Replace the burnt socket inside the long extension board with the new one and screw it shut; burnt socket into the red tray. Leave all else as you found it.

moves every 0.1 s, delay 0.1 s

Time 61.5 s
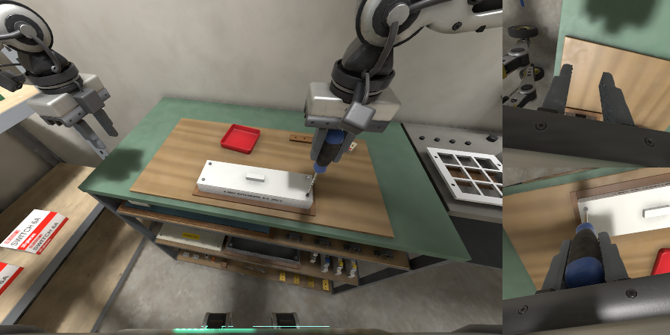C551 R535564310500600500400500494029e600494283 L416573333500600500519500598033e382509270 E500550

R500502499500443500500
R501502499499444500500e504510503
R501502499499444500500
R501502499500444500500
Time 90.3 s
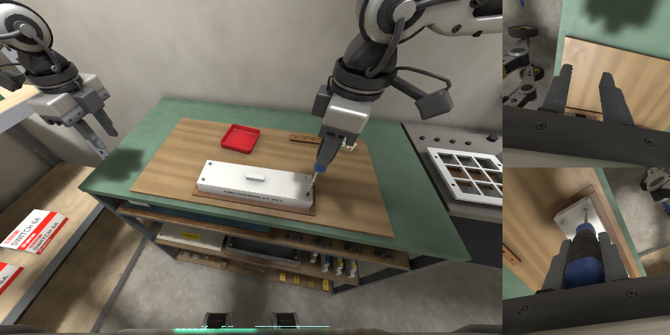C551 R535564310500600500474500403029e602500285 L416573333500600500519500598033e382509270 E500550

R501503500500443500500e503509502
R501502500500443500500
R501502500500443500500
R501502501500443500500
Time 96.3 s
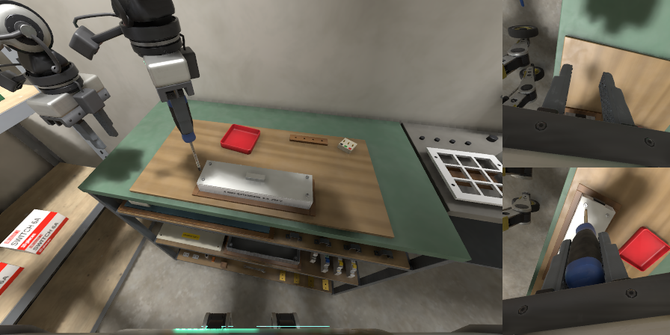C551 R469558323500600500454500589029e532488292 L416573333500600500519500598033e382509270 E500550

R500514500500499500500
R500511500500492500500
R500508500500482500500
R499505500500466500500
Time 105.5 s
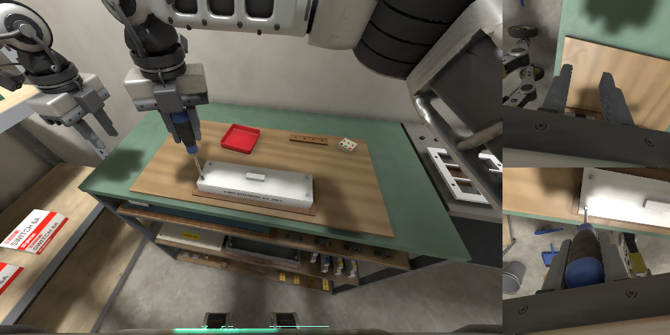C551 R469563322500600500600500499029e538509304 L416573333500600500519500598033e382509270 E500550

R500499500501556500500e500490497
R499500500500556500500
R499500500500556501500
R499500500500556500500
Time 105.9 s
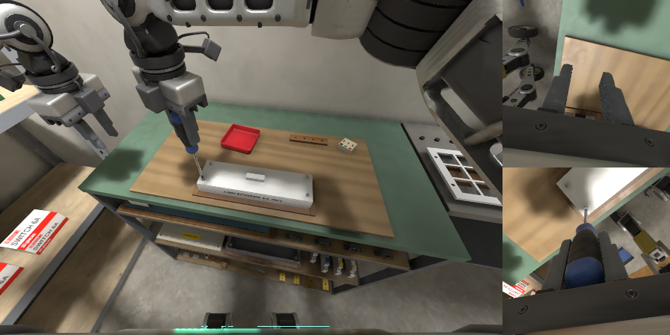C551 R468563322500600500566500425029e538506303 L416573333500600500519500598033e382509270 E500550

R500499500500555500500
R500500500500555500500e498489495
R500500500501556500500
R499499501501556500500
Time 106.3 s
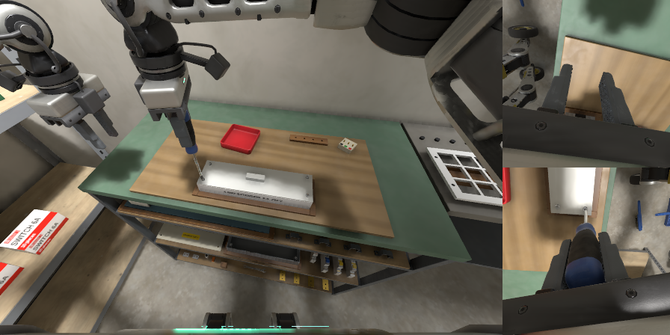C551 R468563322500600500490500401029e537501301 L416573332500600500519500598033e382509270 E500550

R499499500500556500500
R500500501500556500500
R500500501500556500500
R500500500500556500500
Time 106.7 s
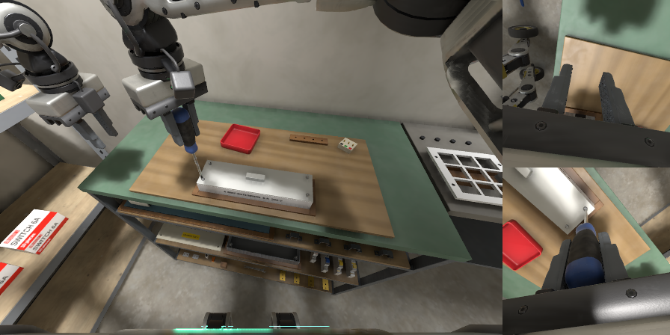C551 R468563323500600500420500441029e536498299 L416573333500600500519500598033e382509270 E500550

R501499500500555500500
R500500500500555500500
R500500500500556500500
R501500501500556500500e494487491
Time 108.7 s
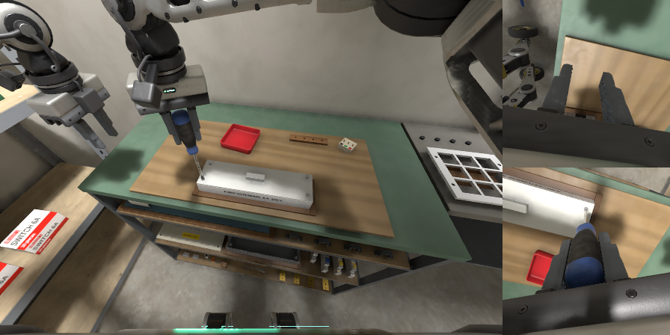C551 R468564323500600501413501451029e536501301 L416573333500600500519500598033e382509270 E500550

R500503500499443500500
R501503500499443500500e503508504
R501503500499443500500
R500503500499443500500
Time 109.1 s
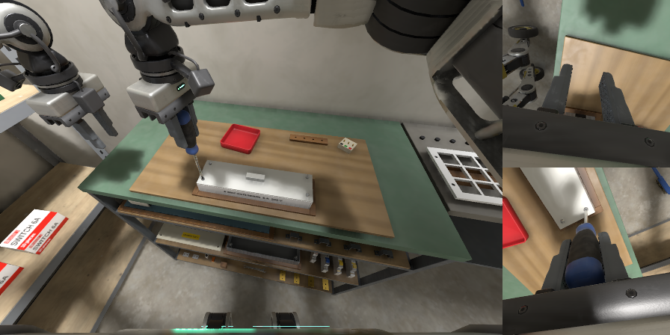C551 R468564323500600500478500402029e538504302 L416573333500600500519500598033e382509270 E500550

R500503500500443500500
R501503500500443500500
R501503500499443500500
R500503501499443500500
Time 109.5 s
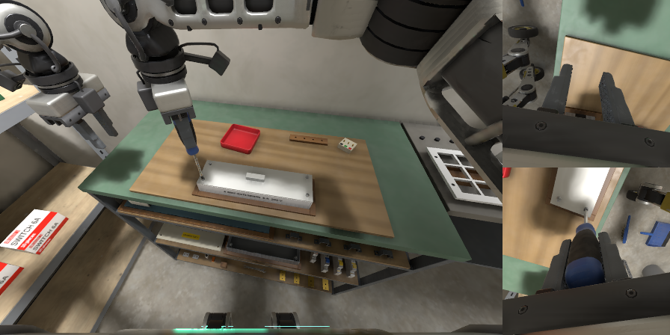C551 R469564322500600501557501418029e538508304 L416573333500600500519500598033e382509270 E500550

R500503501500443500500
R500503500500443500500
R500503501500443500500e501503501
R500503501499443500500
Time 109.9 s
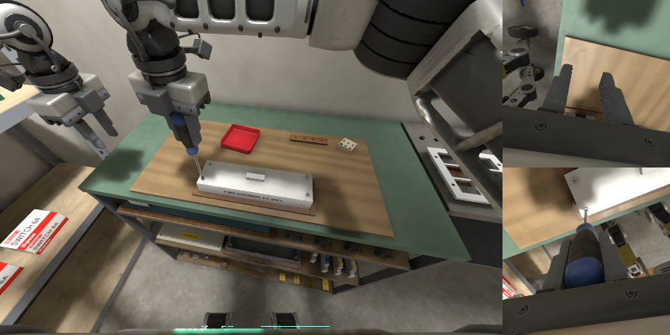C551 R469564323500600500599500487029e538510305 L416573333500600500519500598033e382509270 E500550

R500503501500447500500
R500503500500466500500
hold
hold
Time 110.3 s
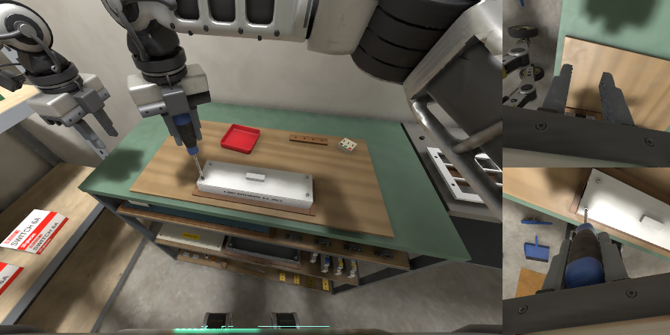C551 R469564323500600500589500545029e538511305 L416573333500600500519500598033e382509270 E500550

R500503501500499500500
hold
hold
R500500500500491500500
R500497500500488500500
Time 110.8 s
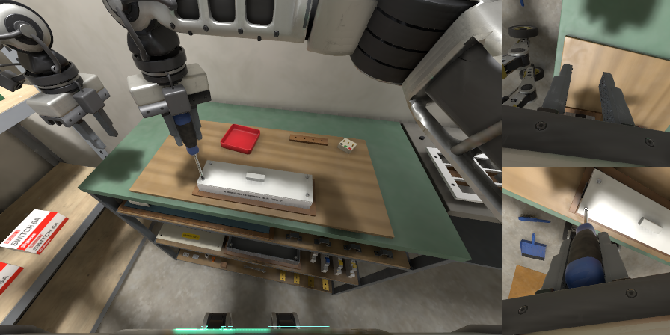C551 R469564323500600500586500550029e538512305 L416573333500600500519500598033e382509270 E500550

R500496499500511500500e501493498
R500496499500540500500
R500498500500553500500
R500499500500555500500
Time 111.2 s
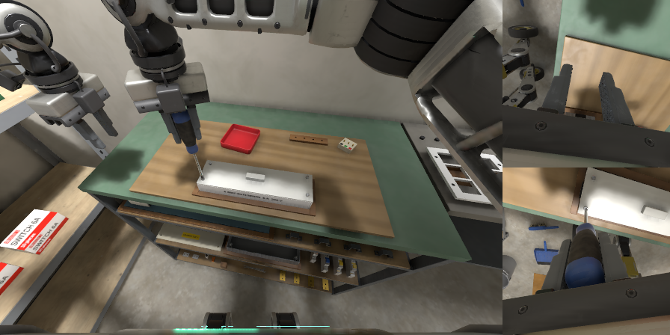C551 R469563322500600500600500509029e538509304 L416573333500600500519500598033e382509270 E500550

R500500500500556500500
R500500499500556500500
R499500500501556500500
R499500500501556500500
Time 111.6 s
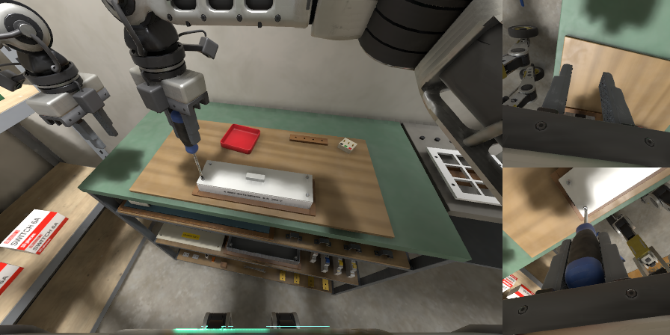C551 R469563322500600500574500433029e538506303 L416573333500600500519500598033e382509270 E500550

R499500500500556500500e498488495
R499499500500556501500
R500499500500556500500
R500500500500555500500
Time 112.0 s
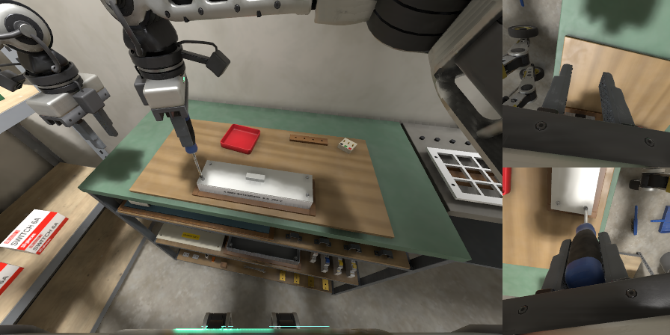C551 R468563322500600500500500400029e537502301 L416573333500600500519500598033e382509270 E500550

R499500501501555500500
R500500501501556500500
R500500500500556500500
R500500501500556500500
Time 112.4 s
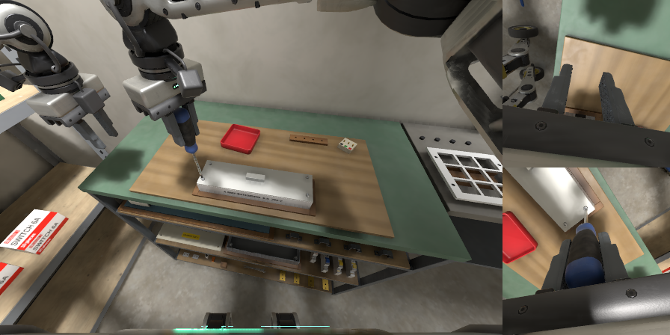C551 R468563323500600500426500432029e536499300 L416573333500600500519500598033e382509270 E500550

R500499501500556500500
R500499500500556500500
R501500500500555500500
R501500500500555500500e495487491
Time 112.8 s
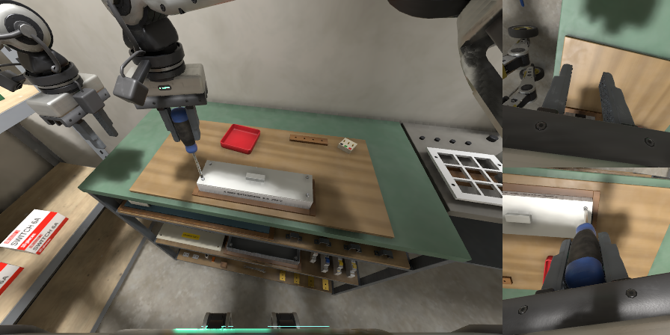C551 R468563323500600500400500509029e534495297 L416573333500600500519500598033e382509270 E500550

R500500500500556500500
R500499500500556500500
R501500500500556500500e498495496
R501500500500553500500
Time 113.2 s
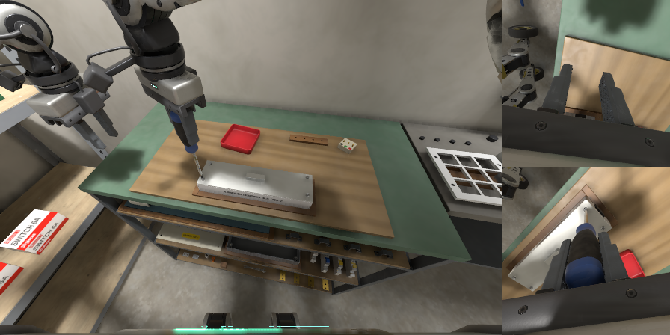C551 R469563323500600500440500580029e532491294 L416573333500600500519500598033e382509270 E500550

R501503500500541500500
R500505500500522500500
R500505500500490500500
R499504500500460500500
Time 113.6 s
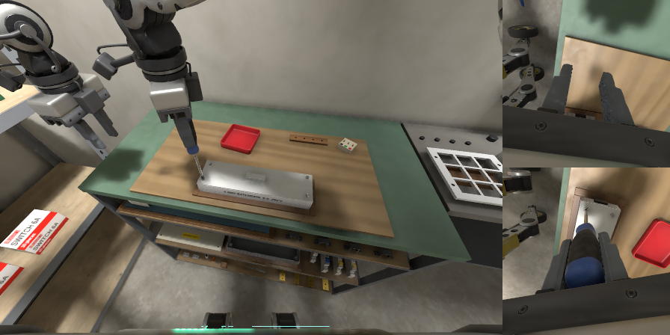C551 R469564323500600500466500594029e532490293 L416573333500600500519500598033e382509270 E500550

R499503500500446500500
R499503500500443500500
R500503500500443500500
R499503500500443500500
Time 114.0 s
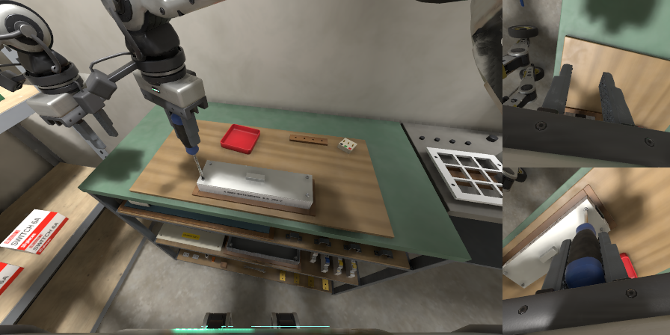C551 R468564323501600501409500540029e534494297 L416573333500600500519500598033e382509270 E500550

R500503500499443500500
R500503500499443500500
R500503500499443501500
R500503499499443500500
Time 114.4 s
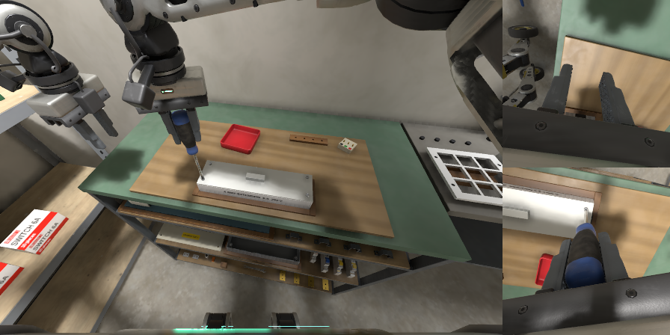C551 R468564323500600500408501460029e536499300 L416573333500600500519500598033e382509270 E500550

R500503499500443500500
R500503499499443500500
R501503500499443500500
R501503500499443500500
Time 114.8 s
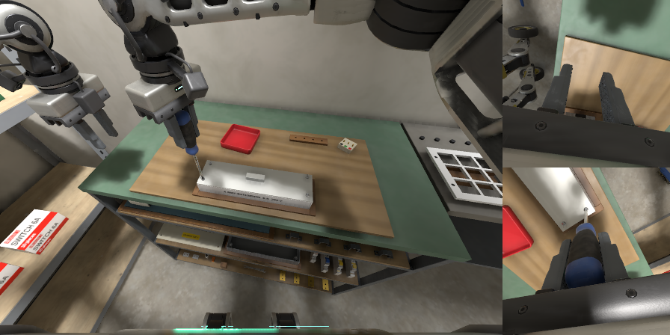C551 R468564322501600501468501405029e537503302 L416573333500600500519500598033e382509270 E500550

R501503500499443500500
R501503500499443500500
R501503500499443500500e502507503
R500503500499443500500
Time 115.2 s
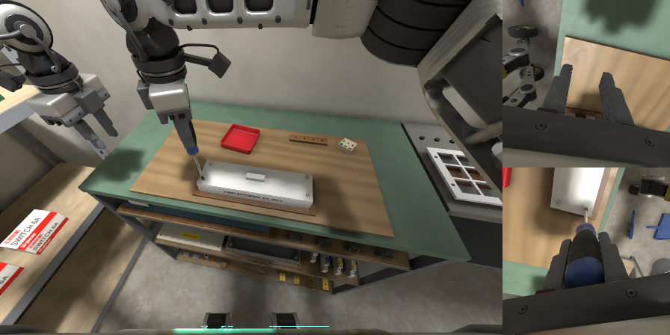C551 R469564322500600500548500412029e538507303 L416573333500600500519500598033e382509270 E500550

R500503500500443500500
R500503500500443500500
R500503501499443500500
R500503501499443500500
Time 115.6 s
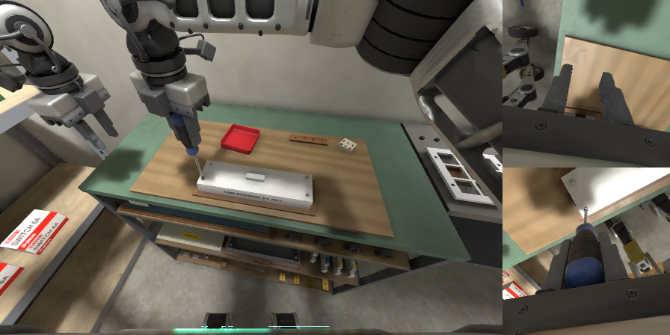C551 R469564323500600500597500476029e538510304 L416574333500600500519500598033e382509270 E500550

R500503501500442500500
R500503501500446500500
R500503501499466500500
R500503501500487500500
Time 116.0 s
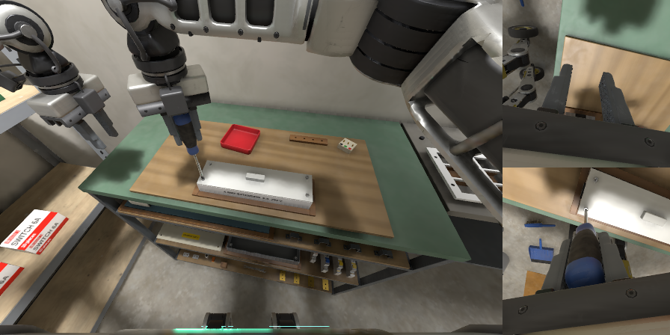C551 R469564323500600500590500544029e538512305 L416574333500600500519500598033e382509270 E500550

hold
hold
R500500500500491500500
R500497500500488500500
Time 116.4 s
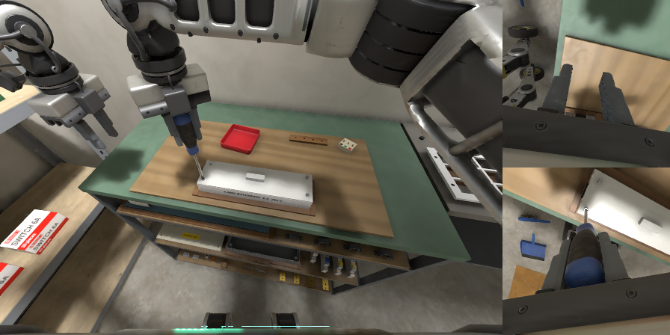C551 R469564323500600500587499550029e538512305 L416574333500600500519500598033e382509270 E500550

R500496500500511500500
R501496500500540500500
R500498500500553500500e500490497
R499500500500555501500
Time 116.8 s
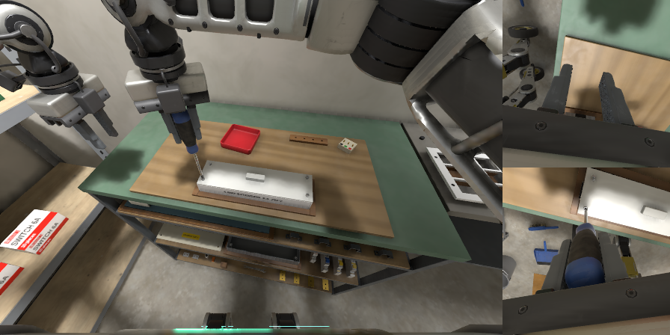C551 R469563322501600500600499509029e538510304 L416573333500600500519500598033e382509270 E500550

R499500499500556500500
R500499499500556500500
R500500500500556500500
R500500500501556500500
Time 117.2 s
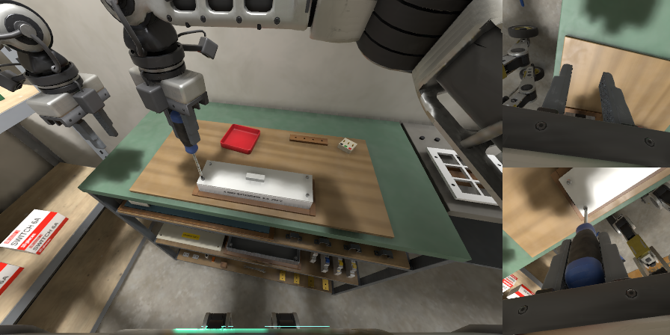C551 R469563322500600500574500433029e538507303 L416573333500600500519500598033e382509270 E500550

R499500500501556500500
R499500500500555500500
R499499501500556500500
R500499501500556500500
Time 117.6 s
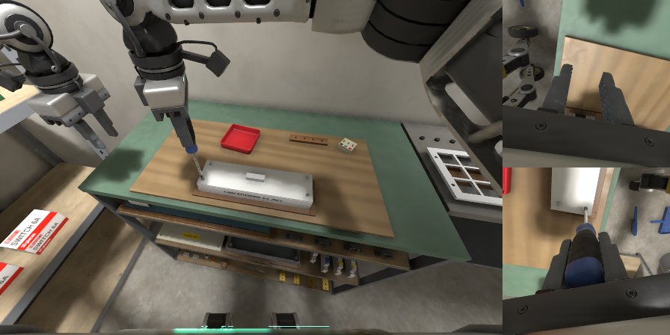C551 R468563323500600500500500400029e537504302 L416573333500600500519500598033e382509270 E500550

R500500500500556500500e498489495
R500500500501556500500
R500500500501555500500
R500500501500555500500
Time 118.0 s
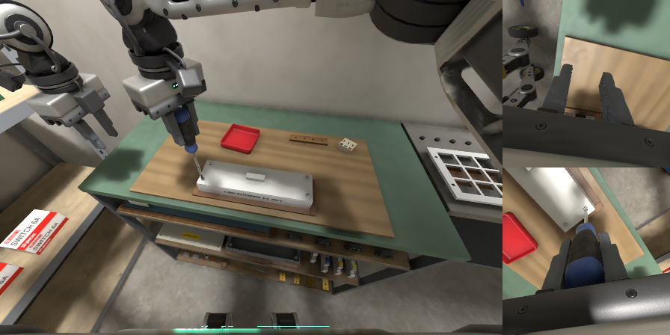C551 R468563323500600500426501432029e536500300 L416573333500600500519500598033e382509270 E500550

R500499501500556500500
R500499500500556500500
R500500500500556500500
R500500500500556500500
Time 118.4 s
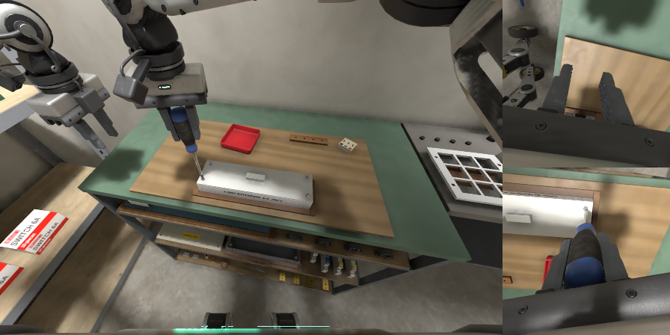C551 R468563323500600500400500509029e535496298 L416573333500600500519500598033e382509270 E500550

R501500500500556500500e495487491
R501500500501555500500
R501499500501555500500
R501500500500553500500
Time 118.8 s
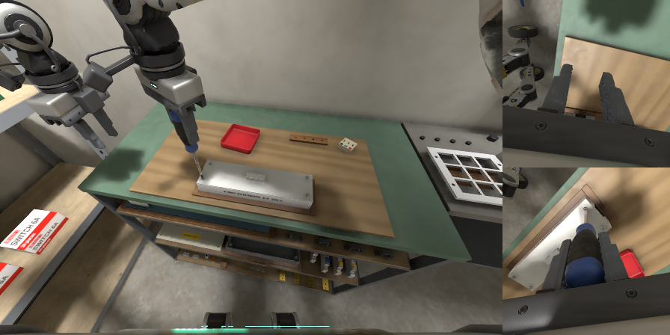C551 R469563323500600501439500579029e533491294 L416573333500600500519500598033e382509270 E500550

R500503500500541500500
R500505500500523500500
R500504500500490500500
R500504501500460500500
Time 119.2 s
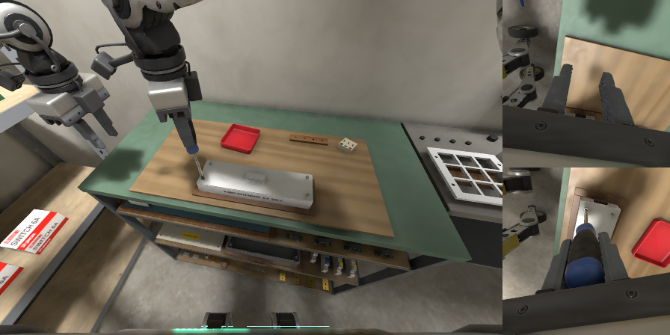C551 R469564323500600500466500594029e532490293 L416573333500600500519500598033e382509270 E500550

R500503501500446500500
R499503501500444500500
R499503500500443500500
R499503500500443500500
